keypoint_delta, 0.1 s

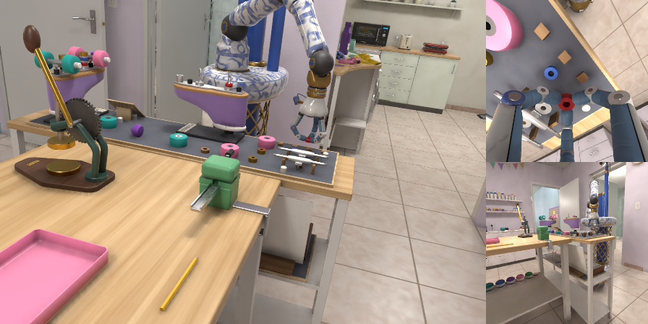R 256 410 1197, 1 100 -1, 100 -1 3, 19, tips 0 -18 132, 15 9 132, -15 9 132. Base. Camera 1246, 4 39 92, 100 -10 0

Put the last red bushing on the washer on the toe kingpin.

R465461515513499501483500496t500512492i484491488m516491487 B500500500
